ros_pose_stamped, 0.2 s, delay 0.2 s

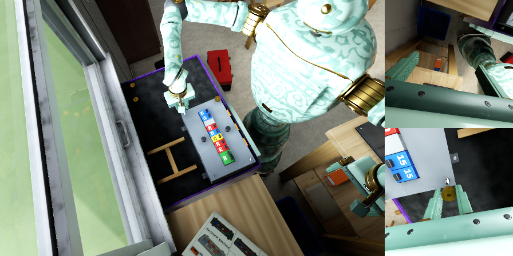R 474 -213 119, 0 0 -100, 96 -29 0, 26. L 348 368 303, -2 0 -100, -23 -97 0, 110. Base. Camera 676 194 907, -20 -35 -91, -77 63 -8
right_pose: {position: {x: 0.4740, y: -0.2126, z: 0.1189}, orientation: {x: -0.802, y: -0.598, z: -0.003, w: 0.000}}
right_gripper: {position: 0.0259}
left_pose: {position: {x: 0.3476, y: 0.3676, z: 0.3026}, orientation: {x: 0.993, y: -0.118, z: -0.009, w: 0.000}}
left_gripper: {position: 0.1100}
base: {forward: 0.0000, left: 0.0000, turn_left: 0.000}

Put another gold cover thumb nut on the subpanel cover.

right_pose: {position: {x: 0.4760, y: -0.2064, z: 0.1164}, orientation: {x: -0.801, y: -0.598, z: -0.003, w: 0.001}}
right_gripper: {position: 0.0000}
left_pose: {position: {x: 0.3474, y: 0.3675, z: 0.3027}, orientation: {x: 0.993, y: -0.118, z: -0.008, w: 0.000}}
